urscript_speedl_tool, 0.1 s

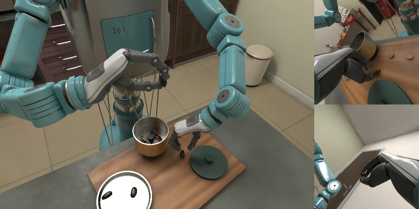R 5 254 330, 91 39 14, 38 -92 13, 13, tips 15 34 124, 23 61 125, 6 61 125. L 90 570 384, -2 99 -14, 100 1 -7, 20, tips 15 -29 125, 24 -64 125, 7 -64 126. Base. Camera 633, 0 70 71, 100 0 0

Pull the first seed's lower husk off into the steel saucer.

speedl(in_tool([0.000, 0.000, 0.000, 0.00, 0.00, 0.00]), a=5) # right
rq_move(255) # right
set_thumb([0.000, 0.000, 0.000]) # right
set_index([0.000, 0.000, 0.000]) # right
set_middle([0.000, 0.000, 0.000]) # right
speedl(in_tool([0.008, -0.008, 0.067, 0.00, 0.00, 0.00]), a=5) # left
rq_move(203) # left
set_thumb([0.000, 0.000, 0.000]) # left
set_index([0.000, 0.000, 0.000]) # left
set_middle([0.000, 0.000, 0.000]) # left
set_base([0.000, 0.000, 0.00])
